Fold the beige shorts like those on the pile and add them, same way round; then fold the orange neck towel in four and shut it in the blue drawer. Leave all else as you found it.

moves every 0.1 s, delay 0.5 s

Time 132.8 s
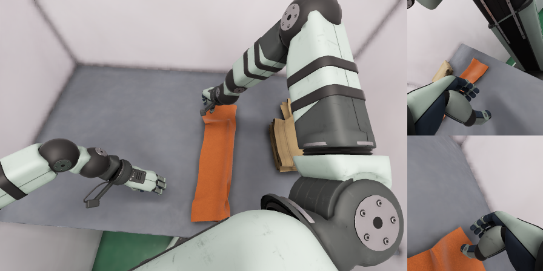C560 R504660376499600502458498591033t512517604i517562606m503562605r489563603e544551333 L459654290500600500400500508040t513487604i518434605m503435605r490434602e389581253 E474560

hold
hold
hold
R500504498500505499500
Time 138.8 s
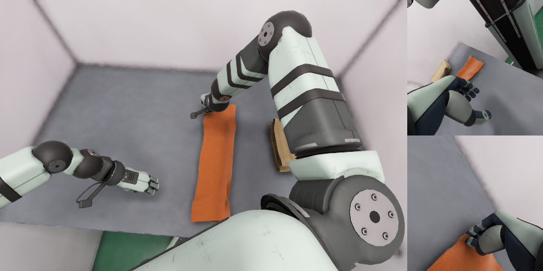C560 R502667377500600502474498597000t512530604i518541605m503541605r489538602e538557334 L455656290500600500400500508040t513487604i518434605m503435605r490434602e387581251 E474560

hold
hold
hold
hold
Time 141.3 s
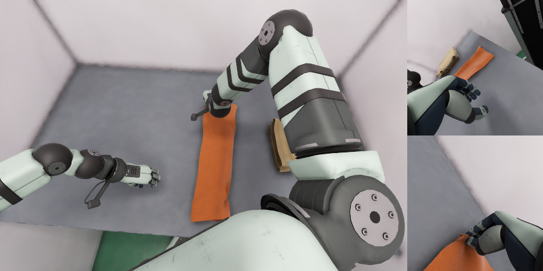C560 R503663380496598520481480596000t511531603i518541605m503541605r489538602e538557334 L456656295500600500401500485027t513479604i518440605m503439605r490437602e387583250 E474560

R501499499504501501500 L504500511500486500500
R501499499504500501500 L504500511501486500500
R501499499504500501500 L504499511501486500500
R500499498504500501500 L503500510500486500500
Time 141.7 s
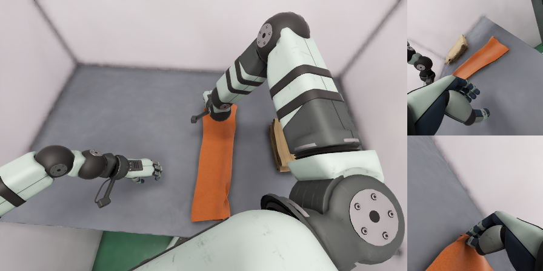C560 R503663380495597525482474595000t511531603i518541605m504541605r489538602e537558334 L457657300500600500406500465032t512483604i518438605m503438605r490437602e387586249 E474560

R501499498504501501500 L503500510500486500500
R501499498505501500500 L503500511500485500500e505507505
R501499499505500500500 L504500511500486500500
R500499499504500501500 L504500510500486500500
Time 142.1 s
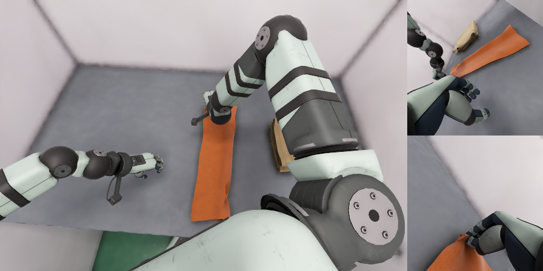C560 R504663380495595531483469593000t511531603i518541605m504541605r489538602e537560334 L458657305500600500415500447032t512483604i518438605m503438605r490437602e388587250 E474560

R501500499503501501500 L503500509501488500500
R501500498503501501500 L503500507501490500500
L502500505500492500500
R500499499502500500500 L501499504500494500500
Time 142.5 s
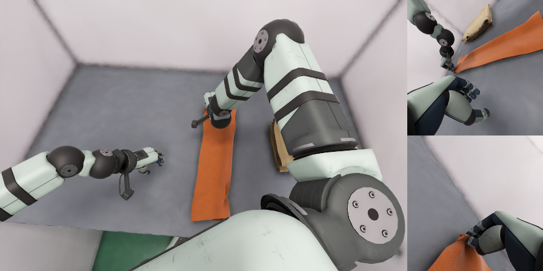C560 R504663380494593537484463591000t511531603i518541605m504541605r489538602e536562335 L460657310500600500429500430032t512483604i518438605m503438605r490437602e390589252 E474560

hold
hold
hold
hold
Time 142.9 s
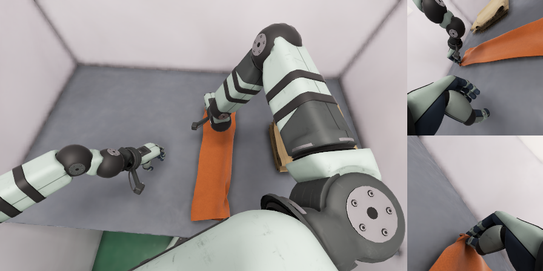C560 R504663379493591541485458590000t511531603i518541605m504541605r489538602e536564335 L461658314500600500441500419032t512483604i518438605m503438605r490437602e392591254 E474560

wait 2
R500499500 B499500500
R500499501 B497500501
R499499503 B496499501
R499498503 B495499501
R499499504 B494499501
R498499506 B492499502
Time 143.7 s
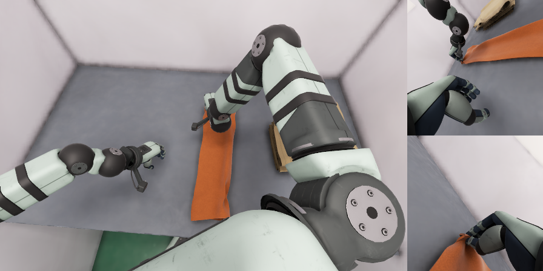C560 R504663380493590542485457589000t511531603i518541605m504541605r489538602e536564335 L461657315500600500444500417032t512483604i518438605m503438605r490437602e392591255 E474560

R497499507500501500500 B491499503
R497499507 B490499503
R497499508 B489498502
R497499509 B488498502
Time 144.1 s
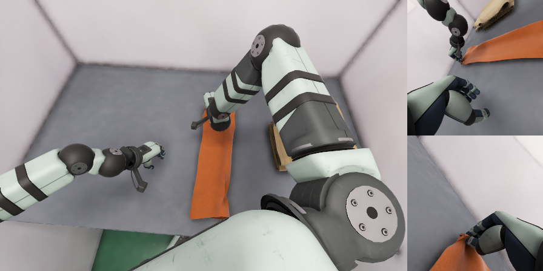C560 R503663381493590542485457589000t511531603i518541605m504541605r489538602e536564335 L461657315500600500444500417032t512483604i518438605m503438605r490437602e392591255 E474560

R497499510500501500500 B487498503
R497500511 B486498504
R496499511 B485498504
R496499512 B485498504
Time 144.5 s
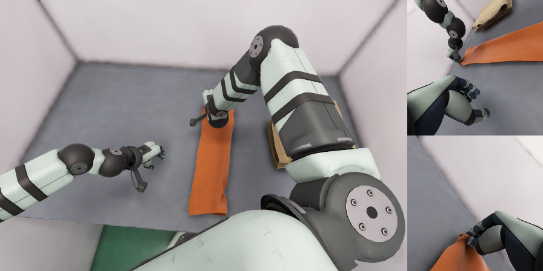C560 R502663384494591542486458589000t511531603i518541605m504541605r489538602e535565335 L461657315500600500444500417032t512483604i518438605m503438605r490437602e392591255 E474560

R496499512500501500500 B484498504
R496499513 B484498504
R496499513500501500500 B483498504
R496499513 B483497504
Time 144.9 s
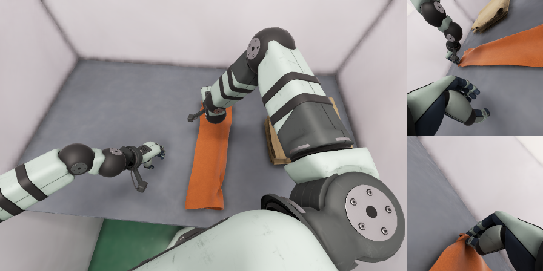C560 R501663389494591542487458590000t511531603i518541605m504541605r489538602e534566334 L461657315500600500444500417032t512483604i518438605m503438605r490437602e392591255 E474560

R495499514500501500500 B482497504
R496498514 B483497504
R496499514 B483498504
R495499514501501500500 B483498504
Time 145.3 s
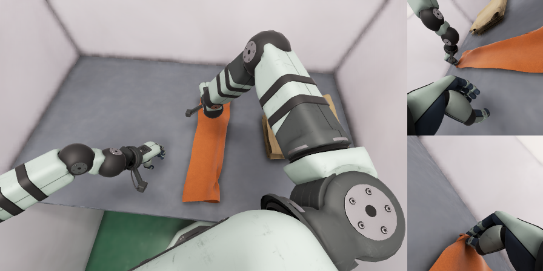C560 R499663394494591542487458590000t511531603i518541605m504541605r489538602e532567334 L461657315500600500444500417032t512483604i518438605m503438605r490437602e392591255 E474560

R495499514 B483498504
R496498512500501500500 B483497504
R497499512 B484497504
R497499512500501501500 B484498504
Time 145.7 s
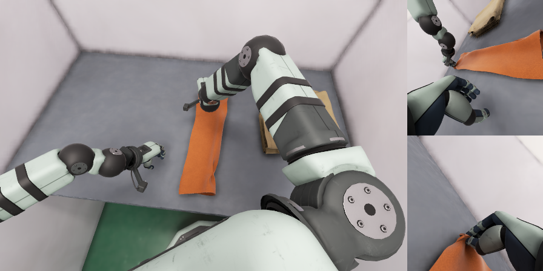C560 R497663400495591542488458590000t511531603i518541605m504541605r489538602e530569334 L461657315500600500444500417032t512483604i518438605m503438605r490437602e392591255 E474560

R497500512 B485498503
R496499511501501500500 B486498503
R496498511 B487498503
R497499510 B487498503
